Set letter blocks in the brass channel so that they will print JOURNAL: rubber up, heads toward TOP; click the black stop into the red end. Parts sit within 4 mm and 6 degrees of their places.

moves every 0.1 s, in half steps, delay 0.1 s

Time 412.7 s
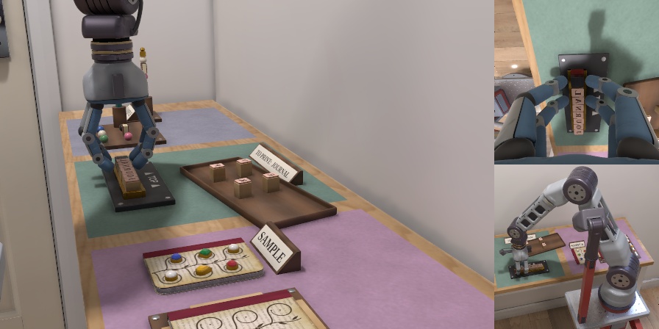C518 R452567457500600500595500533026t518479646i518521646m482521647r482479647e435435395

R500492500
R501484502
R499482506
R497484513
R491490528498500501500
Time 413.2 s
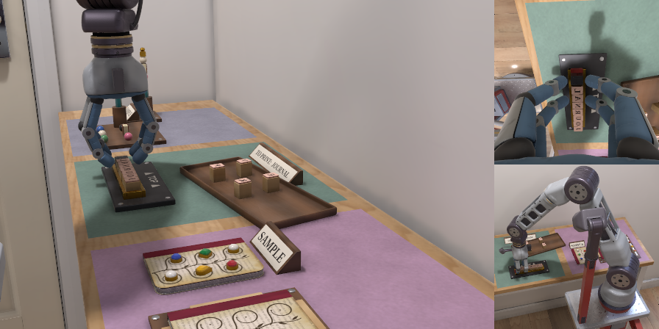C518 R452564458500600500595500533026t518479646i518521646m482521647r482479647e434434394

R490494542
R492500540
R493498529
R496500514
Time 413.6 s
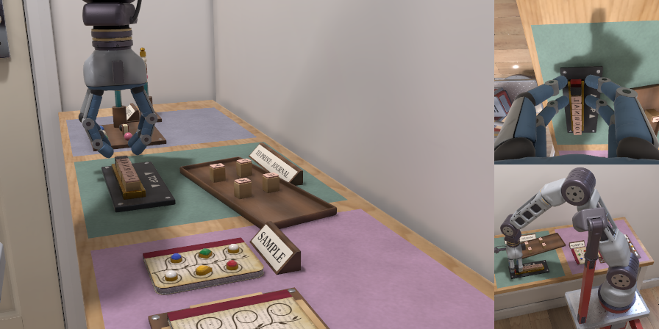C518 R450563465500600500595500533026t518479646i518521646m482521647r482479647e434436398

hold
hold
hold
Rt500502501i500497501m500496500r500504500
R500502500502500499500t500504501i500496501m500495500r500505500
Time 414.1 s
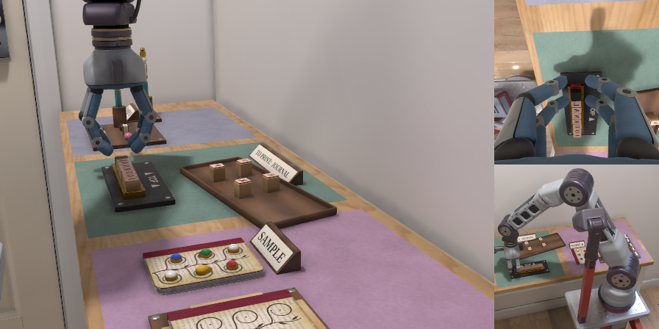C518 R450563466500600500595500533025t518479646i518521646m482521647r482479647e434437399

Rt500504500i500495500m500495500r500505500
Rt500506500i500494500m500495500r500505500
Rt500506500i500494500m500495500r500505500
R500502500t500505500i500494500m500495500r500505500
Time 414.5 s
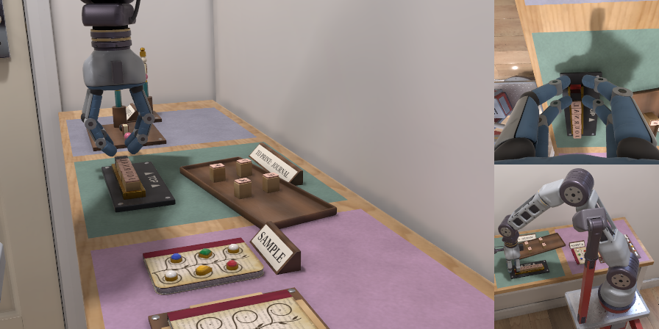C518 R450563466500600500595500533013t518486647i518514647m482515647r482486647e434436399

Rt500506500i500494500m500495500r500506500
Rt500505500i500494500m500495500r500506500
R500504500t500505500i500494500m500494500r500506500
R500508500t500505500i500495500m500494500r500506500
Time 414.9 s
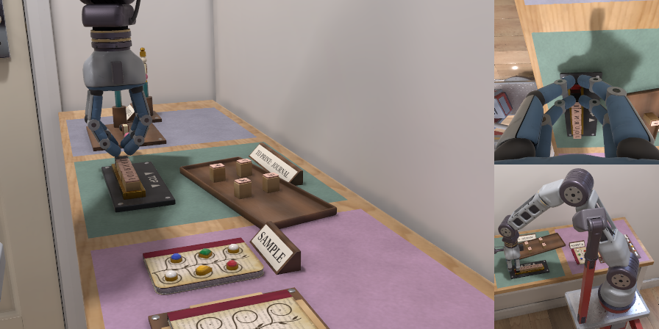C518 R450564466500600500595500533000t518492647i518508647m482509647r482492647e434437399

R500512500t500502499i500496498m500497498r500503498
R502514499t500510496i500486493m500487494r500513494
R502518499t500506497i500491496m500493497r500508497
R502520499t500505499i500493498m500495499r500505499
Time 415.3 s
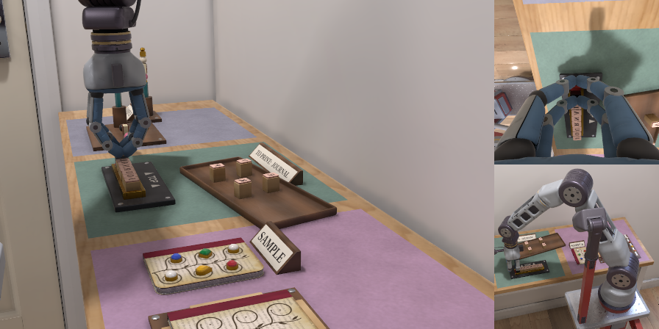C518 R450565466500600500595499533000t518494647i518506647m482506645r482495645e434437399

R499522498t500504498i500494498
R499526498t500504498m500496499r500503499
R497530497
R500500500500500500500t500503498i500494497r500502500
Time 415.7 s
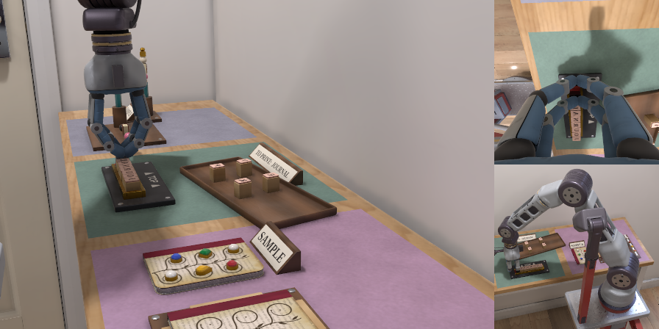C518 R450565467501600500595499533000t518494647i518506647m482507644r482497644e434437400

R499498498m500497500r500501501
hold
hold
R500504500501500502500i500495498
